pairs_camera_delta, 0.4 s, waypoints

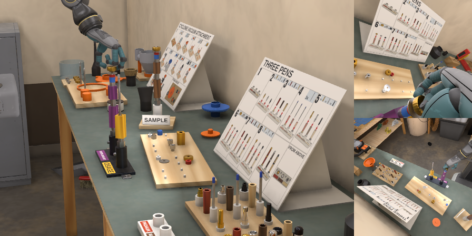R -179 -129 1595, 1 96 28, 81 15 -56, 21, tips 13 17 90, 14 63 92, 6 37 62. Base. Camera 1339, -1 -96 -28

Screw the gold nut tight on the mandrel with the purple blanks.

position x=+22 y=+5 z=-18 rotation rx=+0.0 ry=-2.3 rz=-0.3 grip=-1 thumb thumb_x=+0 thumb_y=+0 thumb_z=+0 index index_x=-1 index_y=-2 index_z=-2 middle middle_x=+0 middle_y=+0 middle_z=-1 | base forward=+0 left=+0 turn_left=+0.0
